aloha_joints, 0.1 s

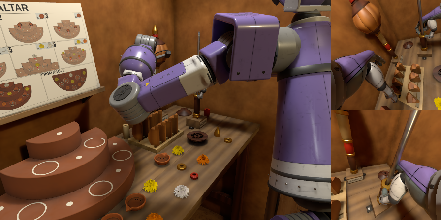R joints 93 3 -82 69 36 -55 79, 609 155 158, 2 36 -93, 100 4 4, 18, tips 17 24 106, 17 70 107, 6 45 62, -10 43 56. L joints 29 62 15 117 60 -83 17, 456 398 262, 0 0 -100, -100 0 0, 96, tips 15 12 123, 21 -106 124, 4 -106 125, -13 -107 122. Torso joints 441. Base. Camera -549 451 562, 92 -11 -37, -12 -99 -2
[0.503, 1.088, 0.264, 2.037, 1.048, -1.450, 0.299, 1.00, 0.015, 0.012, 0.123, 0.021, -0.106, 0.124, 0.004, -0.106, 0.125, -0.013, -0.107, 0.122, 1.616, 0.058, -1.427, 1.205, 0.623, -0.962, 1.386, 0.19, 0.017, 0.024, 0.106, 0.017, 0.070, 0.107, 0.006, 0.045, 0.062, -0.010, 0.043, 0.056, 0.441, 0.000, 0.000, 0.000]

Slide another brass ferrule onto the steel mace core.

[0.503, 1.088, 0.264, 2.037, 1.048, -1.450, 0.299, 1.00, 0.015, 0.012, 0.123, 0.021, -0.106, 0.124, 0.004, -0.106, 0.125, -0.013, -0.107, 0.122, 1.615, 0.057, -1.427, 1.202, 0.621, -0.961, 1.386, 0.19, 0.017, 0.023, 0.106, 0.017, 0.071, 0.107, 0.006, 0.045, 0.062, -0.010, 0.043, 0.056, 0.441, 0.000, 0.000, 0.000]
